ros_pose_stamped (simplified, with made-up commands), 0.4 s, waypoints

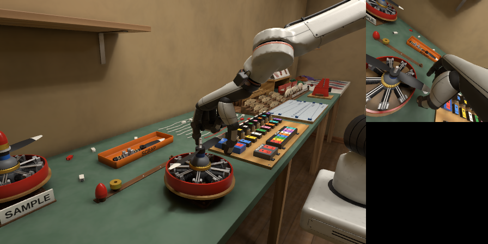R 424 272 76, -1 0 -100, 100 -6 -1, 51, tips 21 18 177, 21 120 178, 8 61 106, -14 57 94, -30 56 85. Base. Camera 111 821 334, 59 -76 -29, -79 -62 1
pose: {position: {x: 0.4244, y: 0.2723, z: 0.0757}, orientation: {x: -0.729, y: -0.685, z: 0.002, w: 0.003}}
gripper: {position: 0.0513}
thumb: {thumb_x: 0.0212, thumb_y: 0.0182, thumb_z: 0.1766}
index: {index_x: 0.0212, index_y: 0.1202, index_z: 0.1785}
middle: {middle_x: 0.0084, middle_y: 0.0614, middle_z: 0.1055}
ring: {ring_x: -0.0141, ring_y: 0.0571, ring_z: 0.0941}
little: {little_x: -0.0301, little_y: 0.0556, little_z: 0.0848}
base: {forward: 0.0000, left: 0.0000, turn_left: 0.000}

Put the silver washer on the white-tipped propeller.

pose: {position: {x: 0.4388, y: 0.2203, z: 0.0335}, orientation: {x: -0.740, y: -0.672, z: 0.004, w: -0.002}}
gripper: {position: 0.0314}
thumb: {thumb_x: 0.0223, thumb_y: 0.0289, thumb_z: 0.1600}
index: {index_x: 0.0228, index_y: 0.1014, index_z: 0.1582}
middle: {middle_x: 0.0086, middle_y: 0.0612, middle_z: 0.1061}
ring: {ring_x: -0.0142, ring_y: 0.0570, ring_z: 0.0939}
little: {little_x: -0.0304, little_y: 0.0557, little_z: 0.0842}
